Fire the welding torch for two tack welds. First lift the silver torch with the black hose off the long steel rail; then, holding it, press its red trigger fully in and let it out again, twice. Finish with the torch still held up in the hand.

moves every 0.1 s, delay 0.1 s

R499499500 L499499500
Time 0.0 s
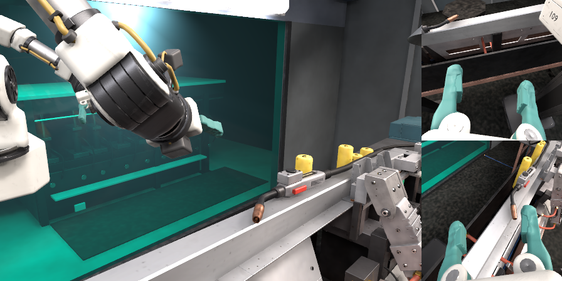C515 R494533377526547585594468489072e426453345 L427541466547545424412527462072e335478497

R502501503501502501500 L505497502500497499500
R506504508501504501500 L515494506499493498500
R511507514502506502500 L525490512498489497500
R516508519502508503500 L533486517497485496500
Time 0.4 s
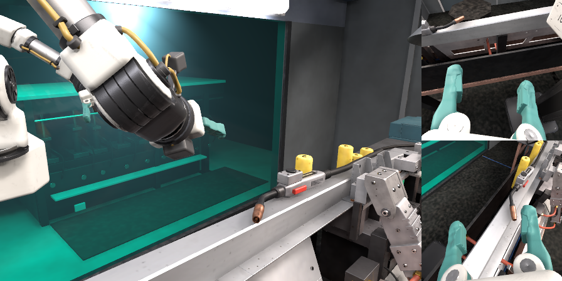C515 R495535379528546584594469485072e427453345 L431539467552543426415528456072e336478498

R518509522502509503500 L536484519497483496500
R518509523502509503500 L537483520496481496500
R517509523503509502500 L534483522496481496500
R517508522503509502500 L532482523496481497500
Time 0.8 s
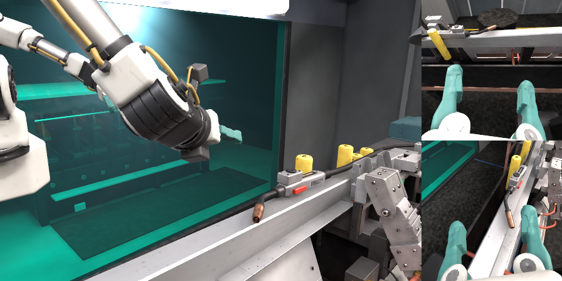C515 R503539388536545582593475473072e432456343 L446533475570537439429529436072e339480499

R517508522502508502500e514511492 L530483523495481498500
R517508522502508503500e515513492 L529484524494481498500
R517508522502509503500 L527485524494482498500
R517508522502509503500 L525485525494482499500
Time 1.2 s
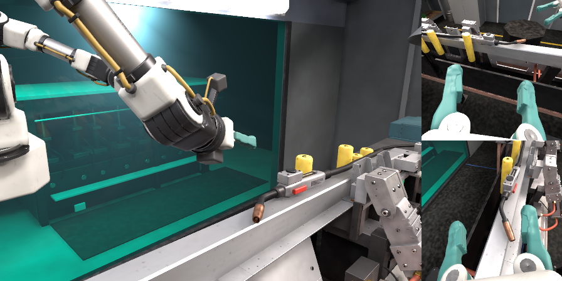C515 R511543398543543579590480462072e438461340 L459527485584531456448525418072e342482501

R517508522502509502500 L522486525493482500500
R518509522502509502500 L520487524493482500500
R516511521502508503500e524504520 L518489523493483500500
R515510519502508503500e525489548 L515491520493484501500
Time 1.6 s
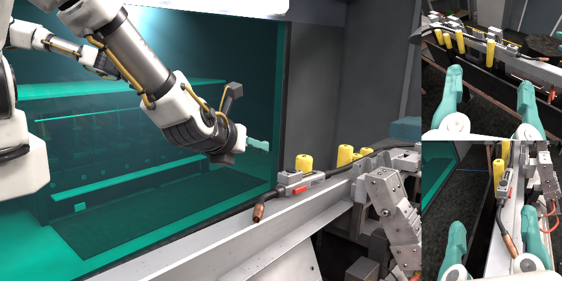C515 R519547407551542575586485451072e446468337 L469522495592528475469517406072e346483502

R516507519502508502500e522486558 L513492521493485502500
R517506520502508501500e519493552 L512493521492484502500
R518509520502509501500e518500545 L511494521491484503500
R518511519502509502500e516506538 L510496518490484504500
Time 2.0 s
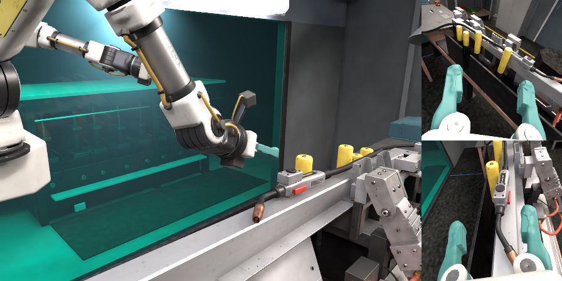C515 R526551415556542571581490442072e455465357 L475519504595529492490505401072e350483502

R518512518502509503500e515509534 L509497517489485504500
R518513517502509503500e514512530 L508499515489485505500
R518514517502509502500e513513530 L506500514489486505500
R516514515502509502500e511513528 L504501511490488505500
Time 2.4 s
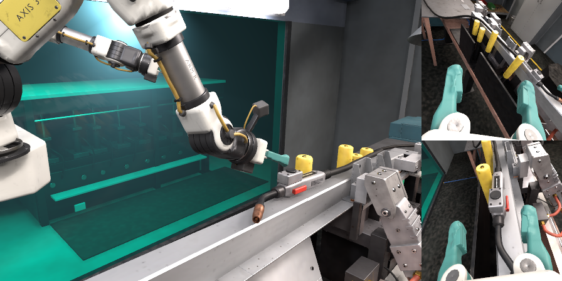C515 R534557423563542566574495433072e462468370 L479519511593536506511490401072e355479499

R513512513502509502500e508511525 L502501508492490505500
R509508509501508502500e505509520 L501501504494493504500
R506505505501506501500e503506515 L499500502496495502500
L498499501498497501500
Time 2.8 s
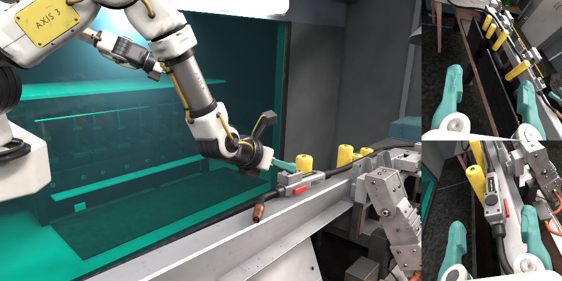C515 R539562428568543560566499425072e466473380 L481520514590542513523480405072e361471493

hold
R499498500
R499499500500500500500
hold
hold
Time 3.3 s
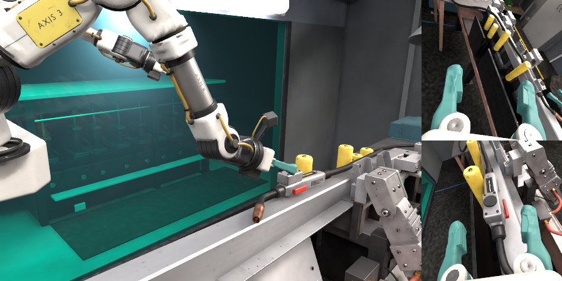C515 R540563428569543559565500424072e466473382 L481520514589543514525479406072e362470492

R499498499
R498497499 L497499499
hold
hold
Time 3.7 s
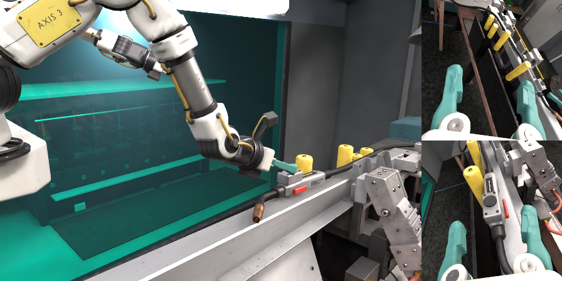C515 R540562428569543559565500424072e466473381 L481520514589543514525479406072e362470492

hold
R507510507e506512513
R515520514e510523525
R518525518e510529531
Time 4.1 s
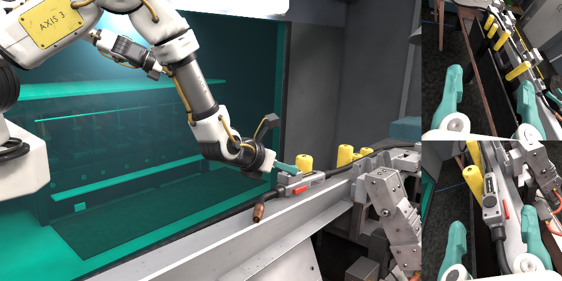C515 R542565430569543559565500424072e467475383 L480519514589543514525479406072e362470492

R517522517500501499500e507528529
R513516513e505523522
R509510508e503517515
R504504503
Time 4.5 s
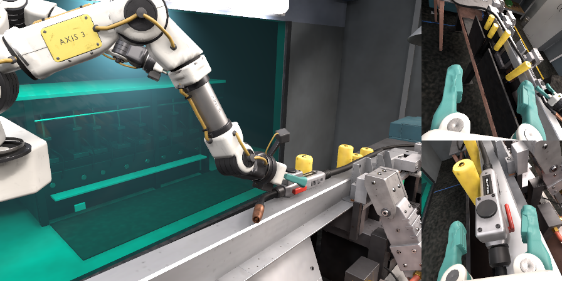C515 R548573436569542559565500424072e470486394 L481520514589543514525479406072e362470492

hold
hold
hold
hold
R498499500500500500460
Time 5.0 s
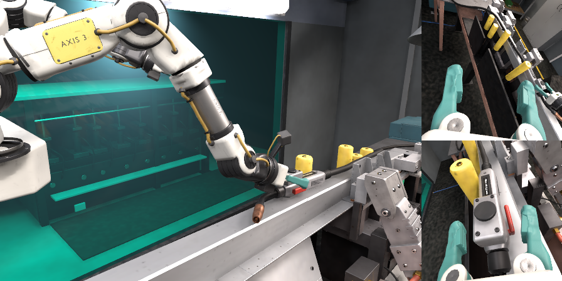C515 R550574437569542558565499424072e470488395 L481520514589543514525479406072e362470492

R498498500500500500460 L498499499
R499498500500500499460
hold
R499499499500500500460
R498499499500500500460
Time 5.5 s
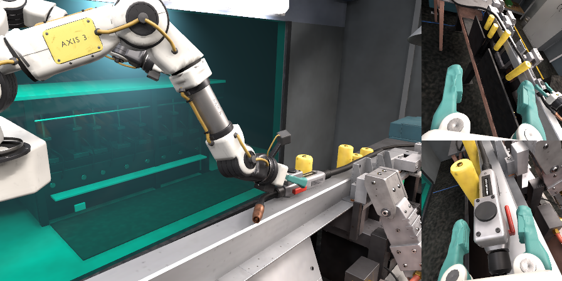C515 R550574437570542558565499424051e470488396 L481520514589543514525479406072e361470492

R499499499500500500490
R499499499500500500490
R499499499500500500490
hold
hold
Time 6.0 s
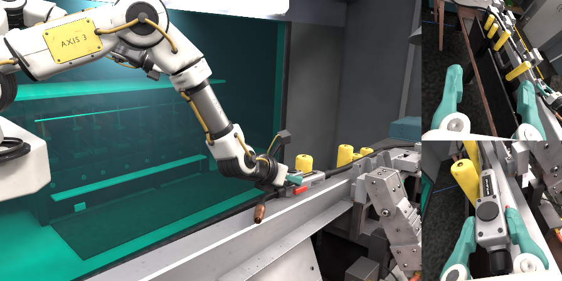C515 R550574437569542559565499424033e470488396 L481520514589543514525479406072e361470492

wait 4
Le500505504
Le497511509
Le494517513
Le493523516
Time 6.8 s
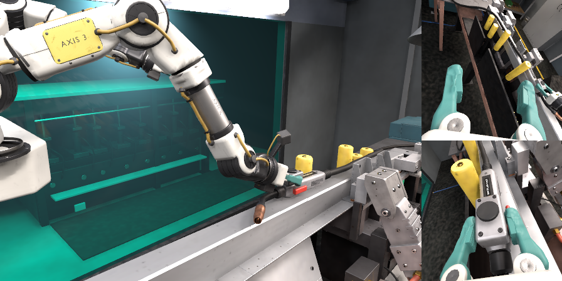C515 R550574437569542559565499424033e470488396 L481520514589543514525479406072e361472494

R498492498e497495503 L500499495496499503500e498517511
R498482496e493488506 L502498490492497506500e505508504
R498466496e488477503 L503497484489496509500e510503500
R497454496 L502497480487496511500e513504500
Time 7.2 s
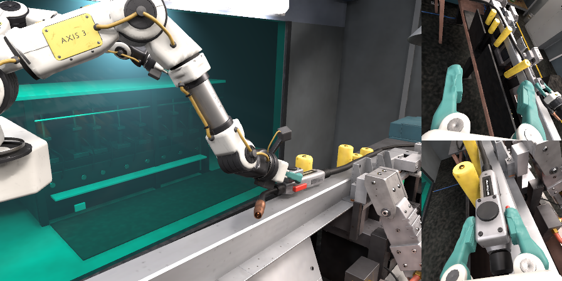C515 R549571436569543559565499424033e469485397 L482520512586550513529474408072e359478498

R493445498 L502497477486496511500
R491440501 L504497475486496511500
R487441505501499496500 L505498475486496512500
R483443511500496494500 L506498475486496512500
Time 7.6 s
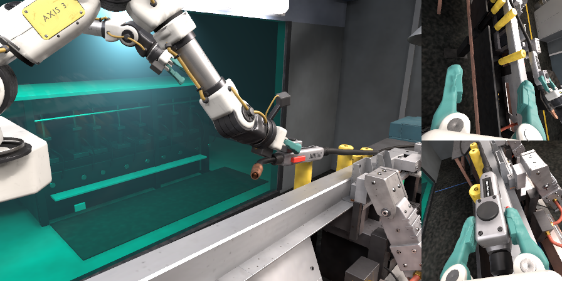C515 R547551436568545558565499424033e461471394 L484519503576564507540462416072e364478497

R475450517498494491500 L506498474487496511500
R466458523497492489500 L505498474487496511500
R459469527497491488500 L505499475486496511500
R454479529496491488500 L505500475486496511500
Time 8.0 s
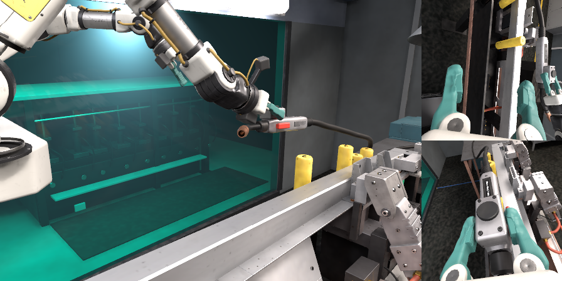C515 R538536441567543560570490429033e448458393 L487519493566576499550455425072e373479495

R452488529496491488500e473491516 L505502475487496511500
R452493527496490489500e472495523 L506503476487496511500
R451497526497490489500e466500532 L506504476487496511500
R451499524497491489500e460504536 L506506477487496510500
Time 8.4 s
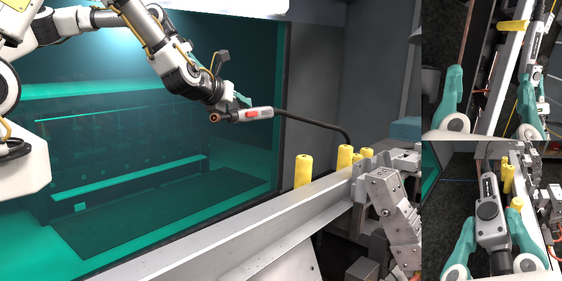C515 R517532453565540565576473441033e435453398 L491520482551584485563451440072e383482491

R452500522497491489500e458509537 L505508479487496510500
R455499519497490489500e458512534 L505510482487496511500
R463499515497490489500e464513528 L503510486488497510500
R473497510498492491500e473514521 L501508490490497508500
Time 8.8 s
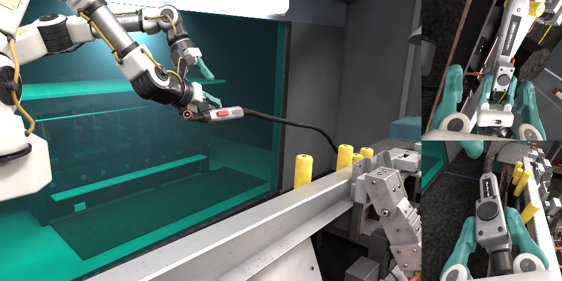C515 R499534461562538569578460452033e418455411 L494524475539587471573452452072e394487485

R482497506500494493500 L500505494494498505500
hold
L498499499500500500500
R497495499
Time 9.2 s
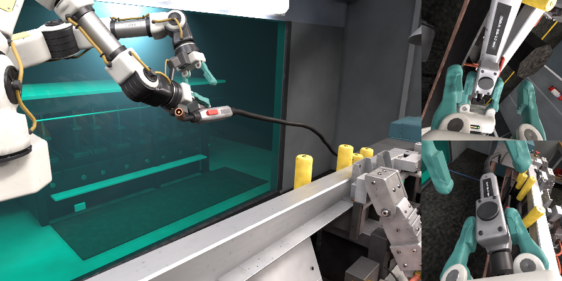C515 R494535464561537571578454457033e410458416 L495526473534587465577453458072e399491482

hold
hold
hold
L496498499
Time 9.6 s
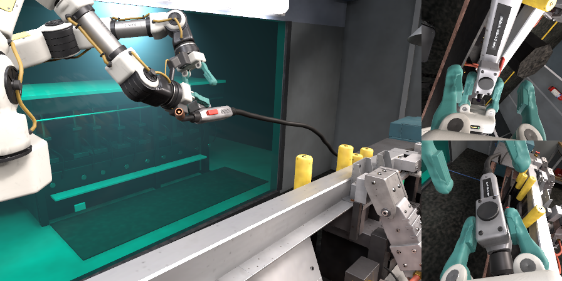C515 R494535464561537571578454457033e410457416 L495526473534587465577453458072e399491482

hold
hold
L498500497
L503513492500500501500
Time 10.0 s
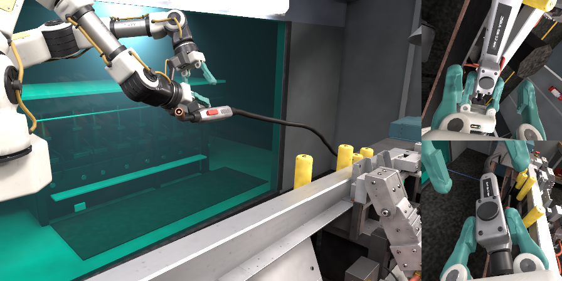C515 R494535464561537571578454457033e410457416 L494526473534587465577453458072e398491482

L509527487500500502500
L512534484499501503500
L511532485499501503500
L507525488
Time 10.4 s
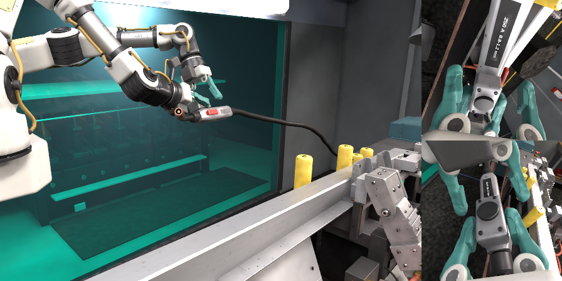C515 R494535464561537571578454457033e410457416 L499537468530588464579455457072e403496479

L503517491500500502500
L499507495
L497502497
hold
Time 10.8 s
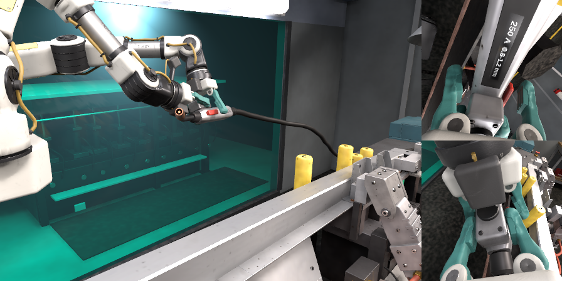C515 R494535464561537571578454457033e410457416 L501543466528589463580457457072e408501473

hold
L497499499500500500463
hold
hold
hold
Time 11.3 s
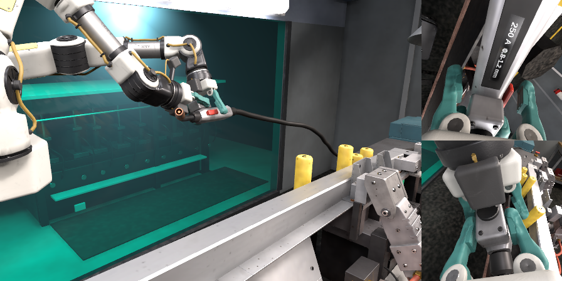C515 R494535464561537571578454457033e410457416 L501544466528589463580457457072e408501473

L496498499
hold
hold
L497498498500500499500
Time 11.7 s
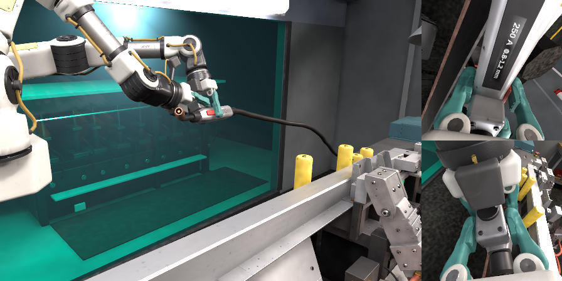C515 R494534464561536571577453457033e410457416 L501544466528589463580458457040e408501473

L497498498500500499492
hold
hold
hold
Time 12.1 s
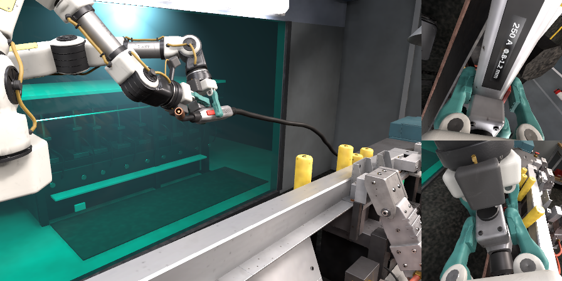C515 R494534464561536571577453457033e410457416 L501544466528589463580457457040e408501473

hold
L497498499500500499521
hold
hold
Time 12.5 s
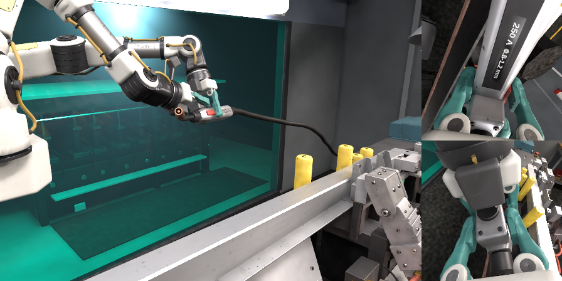C515 R494534464561536571577453457033e410457416 L501544466528589463580457457040e408501473

L496498499
R497495499502498498500
hold
hold
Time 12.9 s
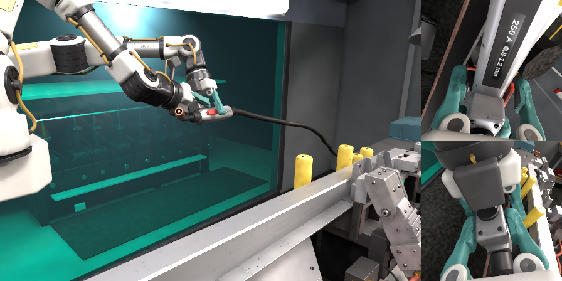C515 R494535464561537571578454457033e410457416 L501543466528589463579457457061e407501474

hold
L497499499500500500473
hold
hold
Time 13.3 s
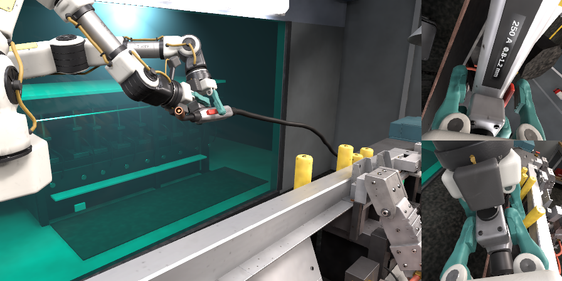C515 R494534464561537571578454457033e410457415 L501543466528589463580457457061e407501474

hold
hold
hold
hold
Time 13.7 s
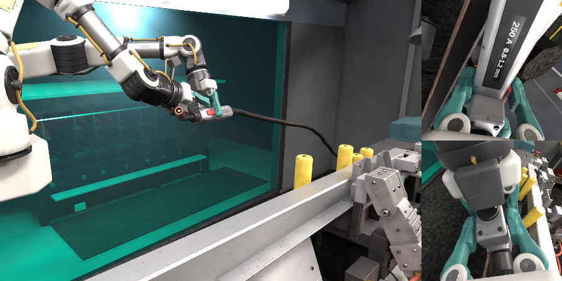C515 R494534464561537571578454457033e410457415 L501544466528589463580457457040e408501473

L497498499500500500492
hold
hold
hold
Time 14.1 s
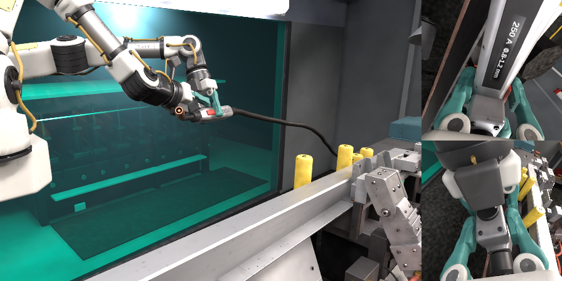C515 R494534464561537571578454457033e410457415 L501543466528589463580457457040e408501473

hold
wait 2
L496498498500500500532
hold
hold
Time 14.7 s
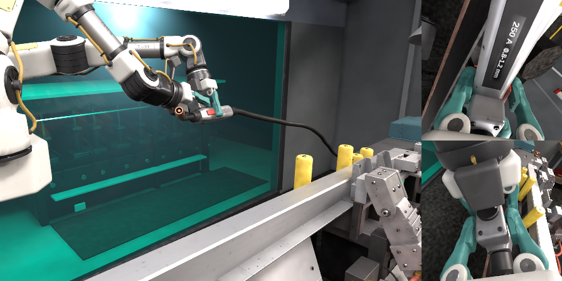C515 R494534464561537571578454457033e410457415 L501543466528589463580457457040e408501473

hold
R497496499
hold
L495493502500500499500
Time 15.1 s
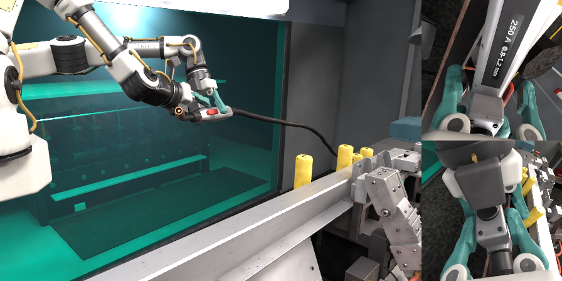C515 R494535464561537571578454458033e410457416 L501543466528589463580457457072e408501473

L492483507501500497500
L489471513501500495500
L485462519501500495500
L479462524501500495500
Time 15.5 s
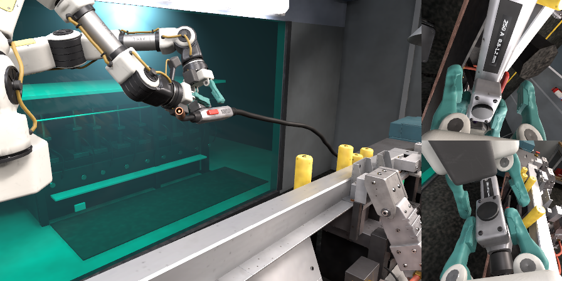C515 R494535464561537571578454458033e410457416 L499535469532588464578454457072e404497477

L471469526501500494500
L466482525500500494500
L464496520500500495500
L468505514501500496500
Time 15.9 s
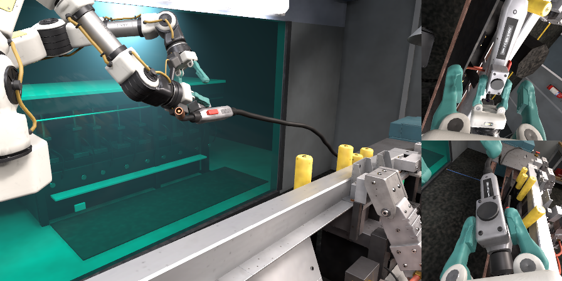C515 R494535464561537571578454458033e410457416 L488525480539585466574449456072e391489489

L475508508501500496500
L484505503
hold
hold
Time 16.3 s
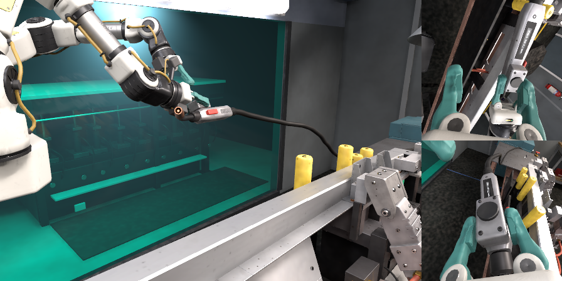C515 R494534464561537571578454458033e410457416 L480528484543584467572446456072e378488497

hold
hold
hold
L498499499
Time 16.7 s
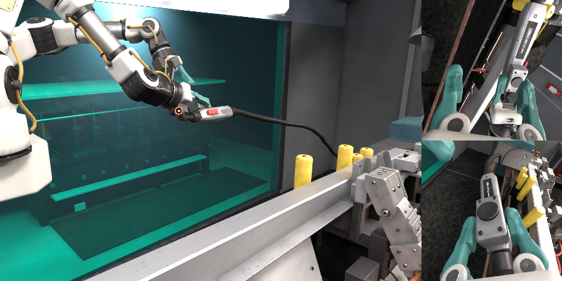C515 R494535464561537571578454458033e410457416 L480528484543584466572446456072e378488497

hold
hold
hold
L498499498
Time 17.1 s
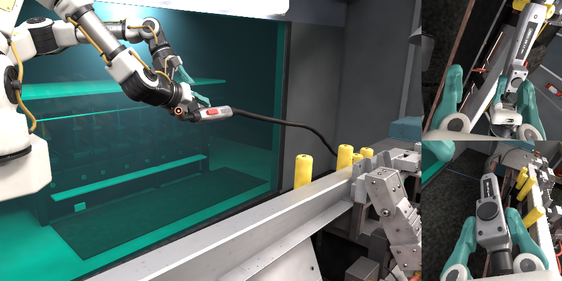C515 R494534464561537571578454458033e410457416 L480528484543584466572446456072e379488497

hold
hold
hold
hold
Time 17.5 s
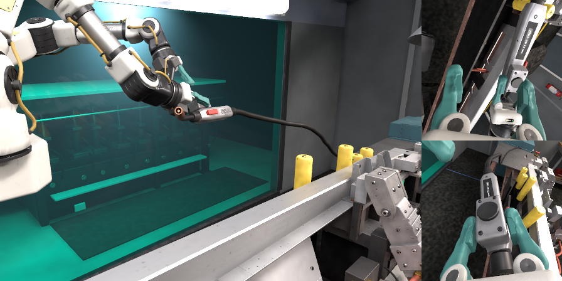C515 R494535464561537571578454458033e410457416 L480528484543584466572446456072e379488497

done
